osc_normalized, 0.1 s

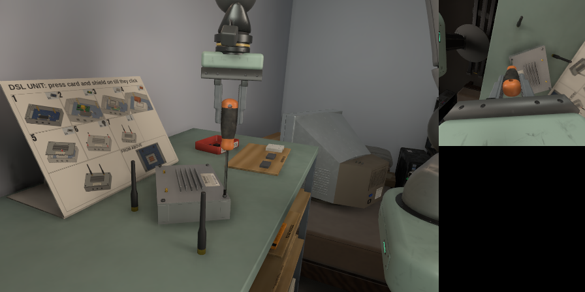R 447 123 218, 0 0 -100, 92 40 0, 31. Base. Camera 228 651 322, 39 -88 -28, -91 -42 4

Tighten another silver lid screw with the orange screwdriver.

[-0.002, 0.001, 0.000, 0.001, 0.000, -0.348, 0.60, 0.000, 0.000, 0.000]
